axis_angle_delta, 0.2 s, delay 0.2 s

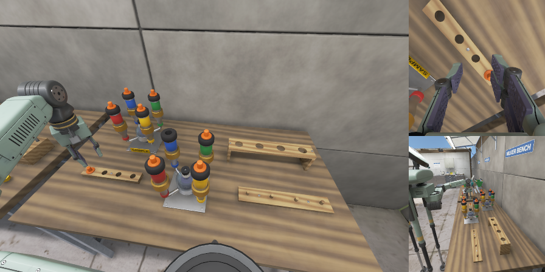R 554 476 153, 0 0 -100, -78 63 0, 42. Base. Head 8 42. Camera 239 12 590, 74 10 -67, 14 -99 0

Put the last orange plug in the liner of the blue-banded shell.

position: 1.6 6.8 -5.8; rotation: 0.04 -0.02 1.00 11.5
